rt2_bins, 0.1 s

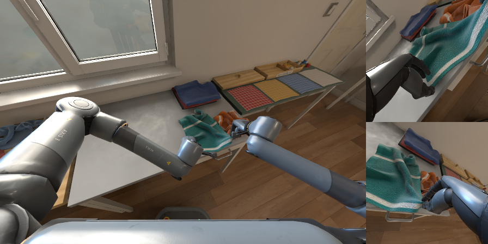R 471 -258 854, -1 1 -100, 100 -3 -1, 0, tips 15 40 124, 24 54 126, 6 46 123, -13 48 121. L 416 -39 793, -4 0 -100, -100 -4 4, 34, tips 17 -22 123, 26 -72 124, 6 -72 124, -15 -72 121. Base. Head 0 50. Camera 127 0 1372, 64 0 -77, 0 -100 0

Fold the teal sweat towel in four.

0 128 128 128 128 128 128 255 128 128 128 128 128 128 128 128 128 128 128 128 130 128 126 128 128 128 164 128 128 128 128 128 128 128 128 128 128 128 128 128 128 128 128 128
